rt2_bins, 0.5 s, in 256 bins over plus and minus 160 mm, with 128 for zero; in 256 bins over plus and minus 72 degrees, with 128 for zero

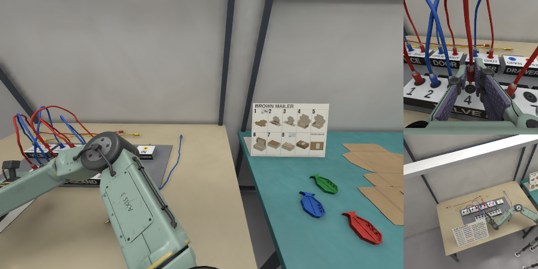R 621 596 106, 96 16 -24, 17 -99 0, 14. Base. Camera 244 3 517, 82 2 -57, 3 -100 0

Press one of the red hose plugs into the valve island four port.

0 128 129 116 129 126 128 255 128 128 128
